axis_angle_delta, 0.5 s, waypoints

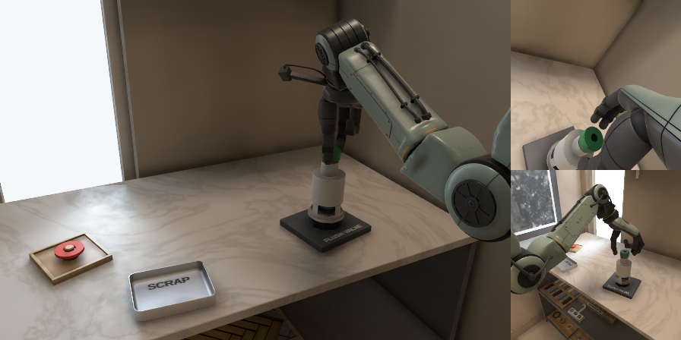R 634 -8 197, 0 1 -100, 76 -65 -1, 62, tips 20 15 148, 31 97 150, 8 97 150, -14 48 80. Base. Camera -132 484 550, 84 -35 -41, -38 -92 1

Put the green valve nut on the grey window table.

position: 0.1 0.2 -0.2; rotation: -0.55 0.16 0.82 0.2; gripper: 6.3; thumb: 0.0 0.0 0.0; index: 0.0 0.1 0.0; middle: 0.0 0.0 0.0; ring: 0.0 0.0 0.0
base: 0.0 0.0 0.0
